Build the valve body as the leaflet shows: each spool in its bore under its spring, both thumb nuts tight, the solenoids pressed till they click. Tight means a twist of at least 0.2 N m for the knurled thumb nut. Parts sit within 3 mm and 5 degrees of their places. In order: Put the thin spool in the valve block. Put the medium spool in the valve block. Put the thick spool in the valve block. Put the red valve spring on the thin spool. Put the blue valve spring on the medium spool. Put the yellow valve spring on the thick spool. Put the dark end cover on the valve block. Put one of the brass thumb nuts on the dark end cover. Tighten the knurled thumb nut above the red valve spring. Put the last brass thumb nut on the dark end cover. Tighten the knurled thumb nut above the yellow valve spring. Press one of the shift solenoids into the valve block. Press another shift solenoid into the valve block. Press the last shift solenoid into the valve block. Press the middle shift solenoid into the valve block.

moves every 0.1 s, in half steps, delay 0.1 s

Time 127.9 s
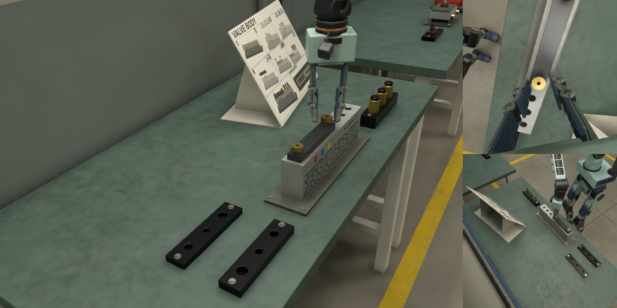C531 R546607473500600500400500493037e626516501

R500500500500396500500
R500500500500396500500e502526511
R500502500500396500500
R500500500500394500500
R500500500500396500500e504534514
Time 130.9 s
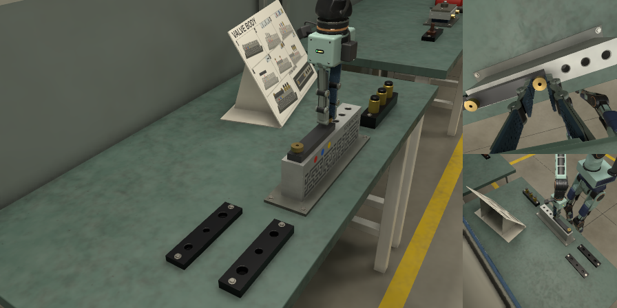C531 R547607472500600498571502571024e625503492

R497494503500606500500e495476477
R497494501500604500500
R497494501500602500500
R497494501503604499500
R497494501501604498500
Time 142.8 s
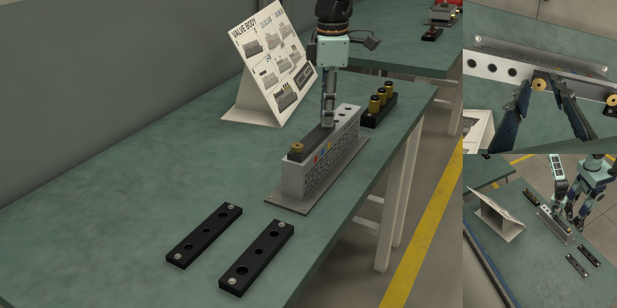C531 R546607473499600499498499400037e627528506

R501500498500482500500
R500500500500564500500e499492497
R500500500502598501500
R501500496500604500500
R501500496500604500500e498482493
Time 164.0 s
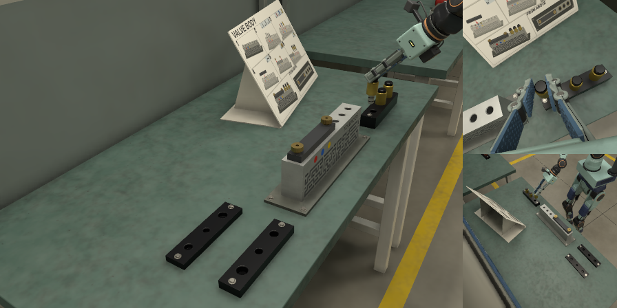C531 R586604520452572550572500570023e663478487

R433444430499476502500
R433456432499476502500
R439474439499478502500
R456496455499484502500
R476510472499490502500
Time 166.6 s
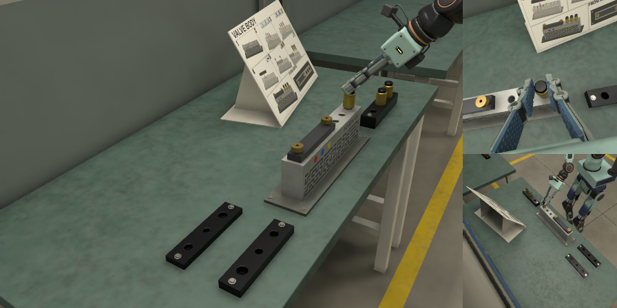C531 R567603499441572536552500585023e654478483

R502512501
R501512498
R501514498501500498500
R501520498
R502524501
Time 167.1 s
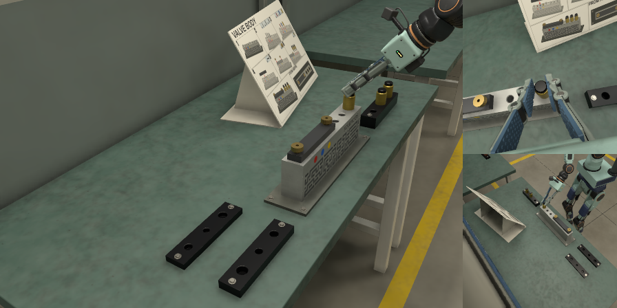C531 R567604499440572537552500585023e653480486

R499500502500500500500
R500500500499500497500
hold
hold
hold
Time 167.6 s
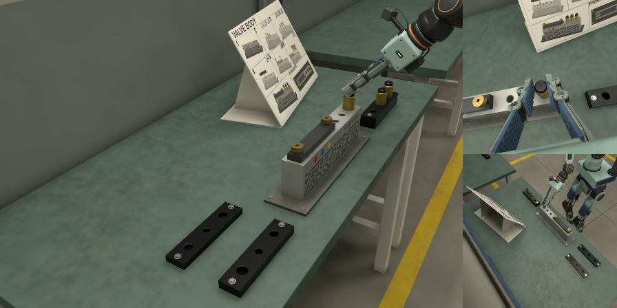C531 R567604499440572536552500585023e653480486

hold
R502496501499502497500
R502494501
R502492501
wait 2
R502496501502500501510
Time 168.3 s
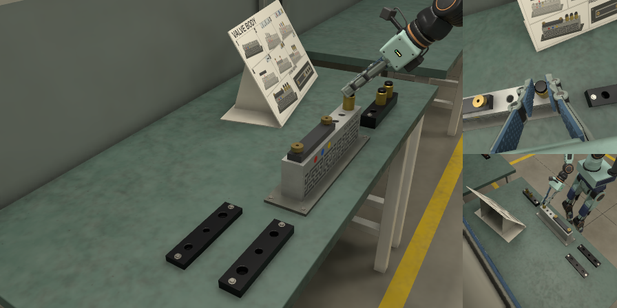C531 R567604499442573536552500585023e653479484

R502496501502500501506
R502498501
R501498498
R499486497
R502472501500502500513
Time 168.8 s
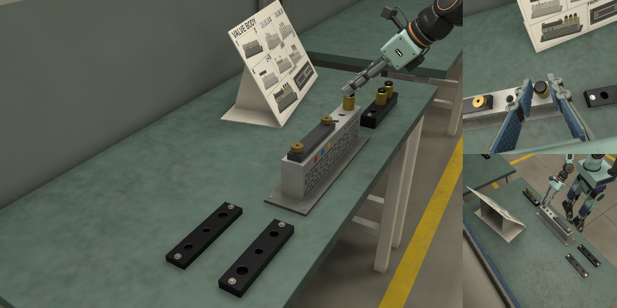C531 R567603499441572537552499585029e653479484

R517472519498506499500
R535478540498512499500
R551496560500516500500
R559514567500520500500
R560528572499522502500
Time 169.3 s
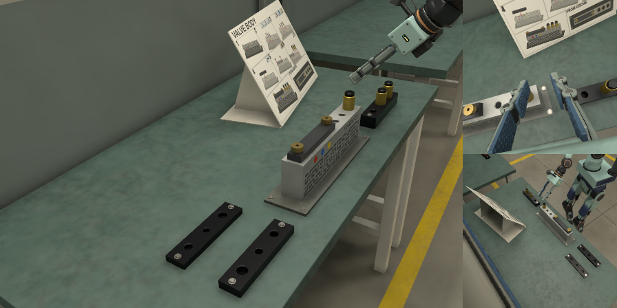C531 R576599508445573542560500580042e659473479

R564536573502522501500
R562540570502522501500
R562540570502522501500
R559538567500520500500
R558536565500520500500
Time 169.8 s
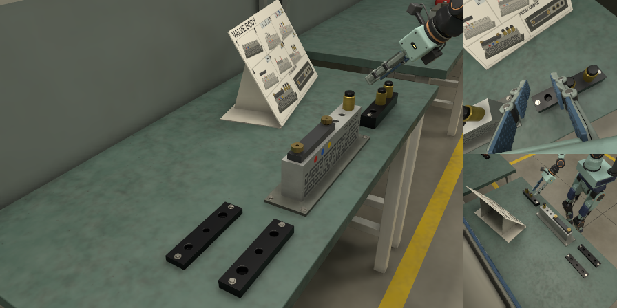C531 R593609528454572552576500566042e666481491

R543534547502516501500
R528532529502510501500
R514520515
hold
hold
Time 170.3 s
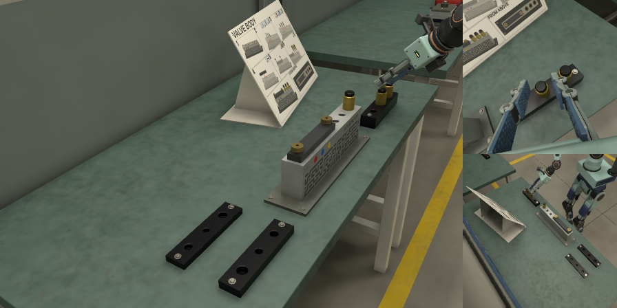C531 R601616538459571557582501558042e671489500

R499500497
R498502499
R496510501498500499500
R495518502499500497500
R494520504
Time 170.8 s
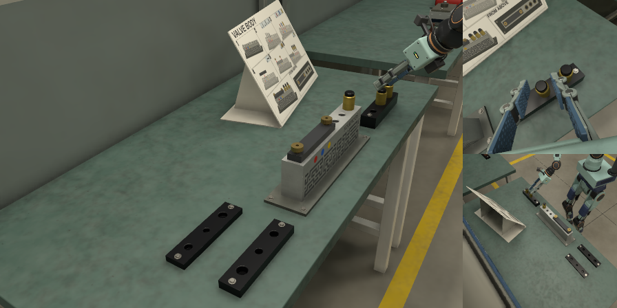C531 R600617537460572557582501558042e670489500

R494516504
R497510501
hold
hold
R500498500498500499470
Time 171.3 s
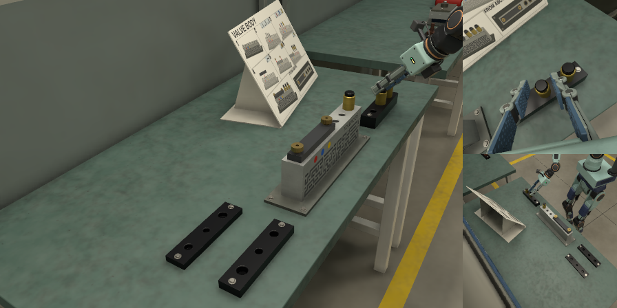C531 R599620538460572557582500558042e669493503

hold
hold
hold
hold
hold
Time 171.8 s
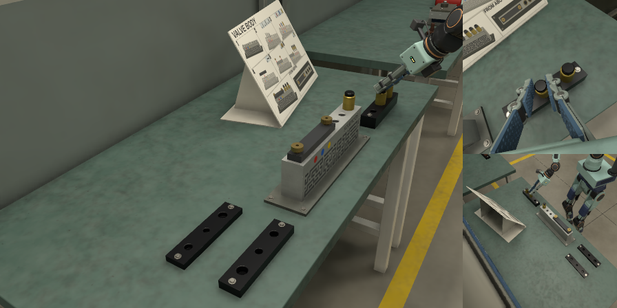C531 R599620538460573556582500558023e669492502

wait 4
R498502499
hold
hold
R500484500
R498462499
R497442497
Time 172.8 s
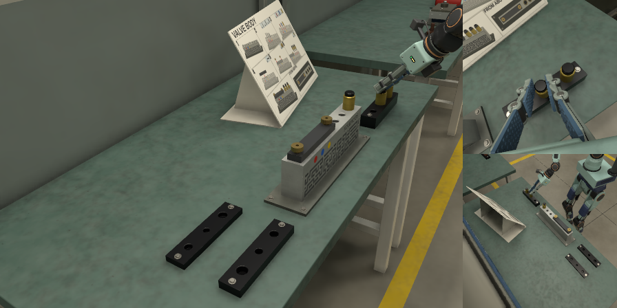C531 R599619538460573556582500558023e669491501

R489432488501496503500
R470436464501490503500
R453440441500484500500
R442444429500480500500
R442444429500478500500
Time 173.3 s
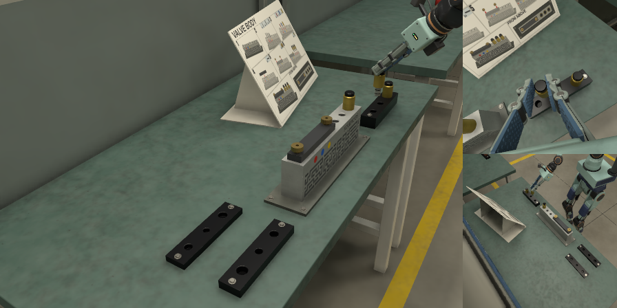C531 R594603530456573553577500564023e668477486

R442444429500478500500
R441444427499478502500
R443444427497480501500
R443446427498478499500
R440462424499476502500
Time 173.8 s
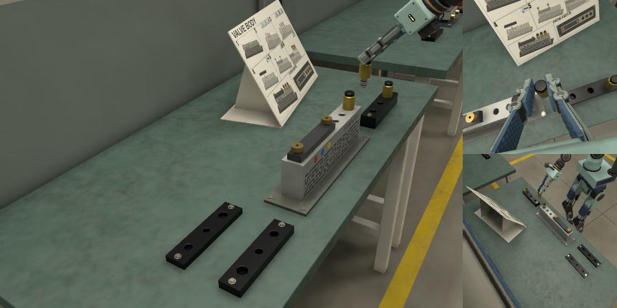C531 R578588510447573543563501578023e665466465

R438484423501478503500
R446518437501480503500
R459548452499484502500
R476560472499490502500e461538575
R490554486e466536562
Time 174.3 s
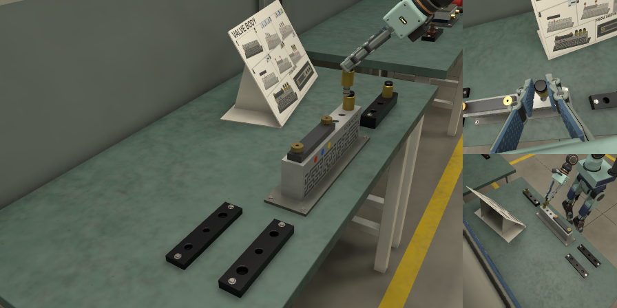C531 R563588492439572532547501588023e659467466

R498532493
R503510499
hold
hold
hold
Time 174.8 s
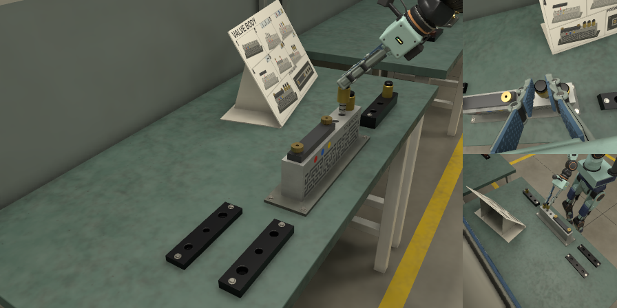C531 R562595490438572531545501589023e654472475

hold
hold
R499498502
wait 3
R500502500
R500506500
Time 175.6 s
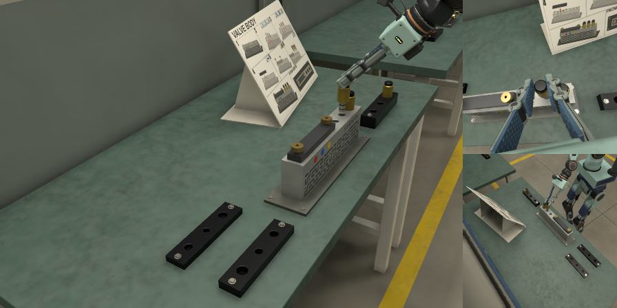C531 R562595491438572531546501589023e654472475

R502510501
R502512501501500498500
R502512501
R500510500
R500510500
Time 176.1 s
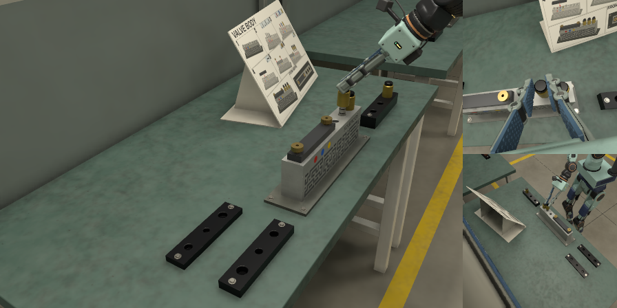C531 R562598491439573531545500589023e653474478

R500510500
R500510500
R500510500
R501510498
R500510500
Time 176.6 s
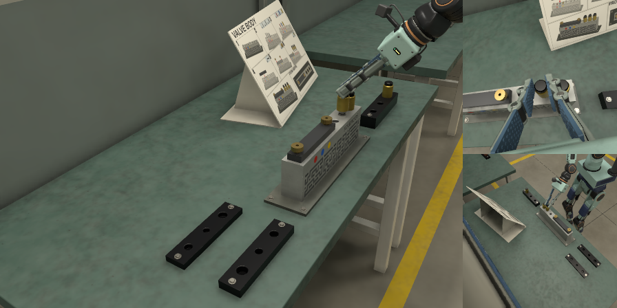C531 R562601491439573531546501589023e651477481

R500512500
R500512500
R500510500
R503510499
R503512499
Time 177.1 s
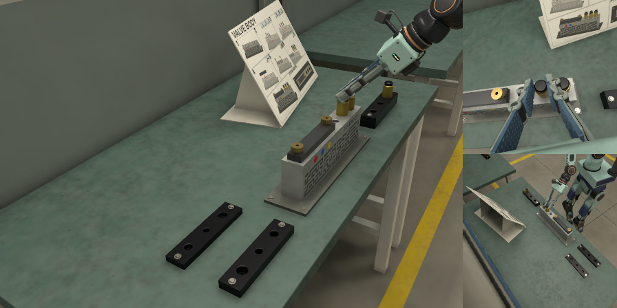C531 R562604491439572531546501589023e649479484

R500516500
R500522500
R500526500
R502530501
R499502502499500497500
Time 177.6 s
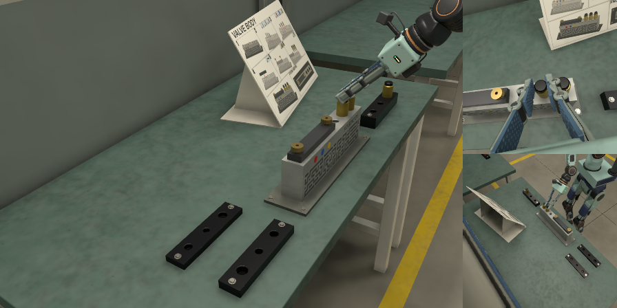C531 R562604491437571532545500589023e649481486

hold
hold
hold
hold
hold
R502498501498500499500
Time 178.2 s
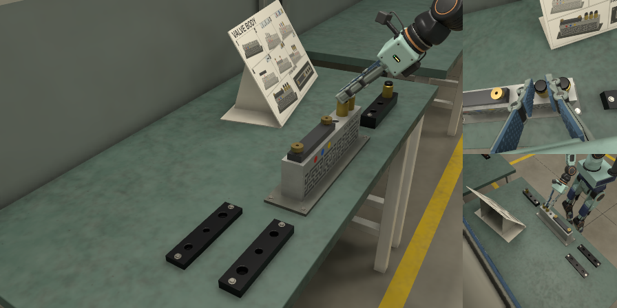C531 R562604491438572532545500589023e649480485

R502494501
hold
hold
R502496501500500500510
R502498501500500500506
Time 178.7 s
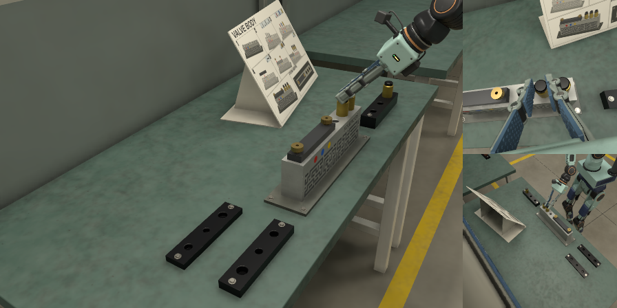C531 R562604491439573531545500589023e649479484

hold
R500500500500500500513
R500484500
R502468505500502500500
R521468526500508500500
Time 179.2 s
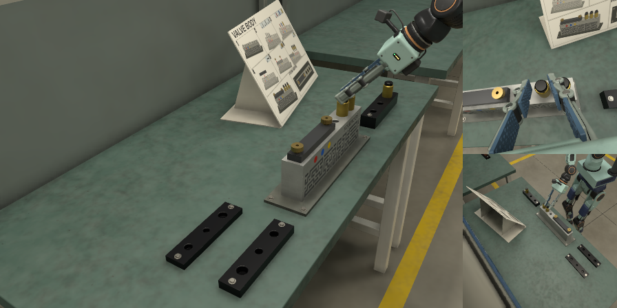C531 R562603490439573531545500589040e650478483

R538480549498514499500
R551492566498518499500
R560500576500520500500
R562508577500522500500
R560518576500522500500
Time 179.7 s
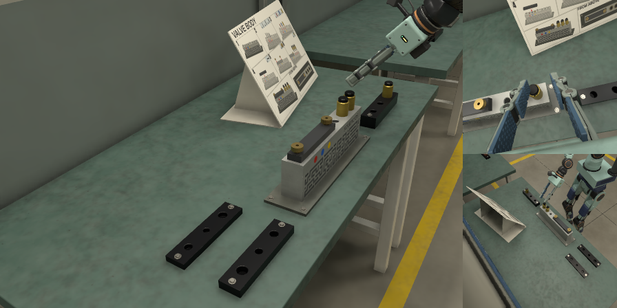C531 R573598505443573538557501582042e660473479

R560524576502522501500
R562528577502522501500
R559528573502522501500
R560530576502522501500
R559530573502522501500
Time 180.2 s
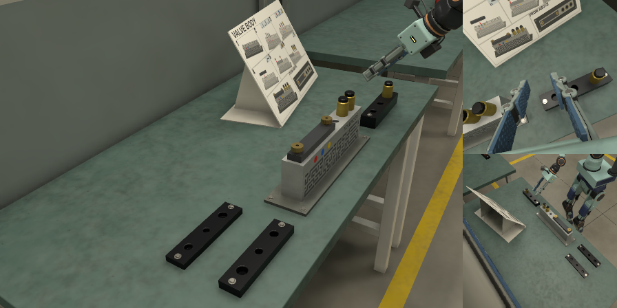C531 R589604525452572550572501569042e667478488

R559528573502522501500
R560528572502522501500
R557528568502520501500
R542528550502514501500e510526527
R527528531502510501500
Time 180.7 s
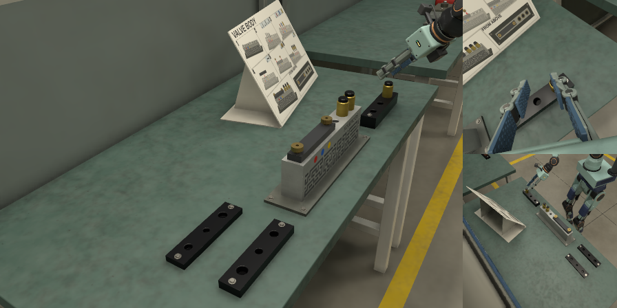C531 R604612544461571558584501555042e675486497

R511518512
R503504503
R500498500
hold
hold
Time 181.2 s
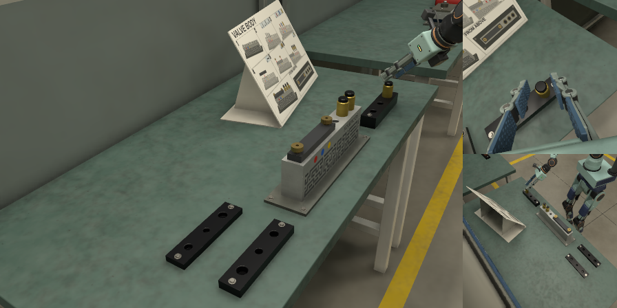C531 R609616549464571561587501549042e675490501

hold
R497510503
R494520504501500498500
R494522506
R496516505
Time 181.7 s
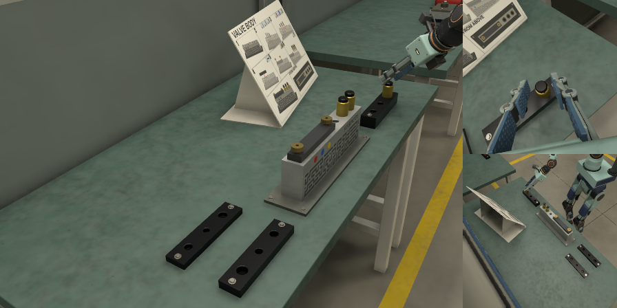C531 R608618550465571561587501549042e674492502

R499508502
R500502500
hold
R500500500498500499470
hold
R498500499500500500500
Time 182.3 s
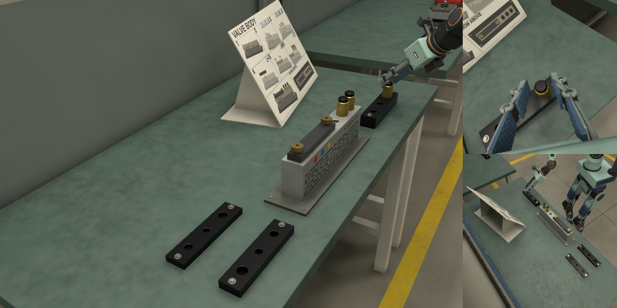C531 R608621551465571561587501549040e674493504

hold
hold
hold
hold
hold
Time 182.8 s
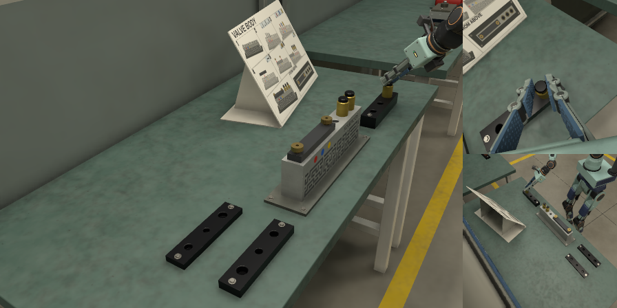C531 R608620551465571561587501549023e674493504

R500484500
R500464500
R497442497
R491434489500498500500
R470442464500490500500
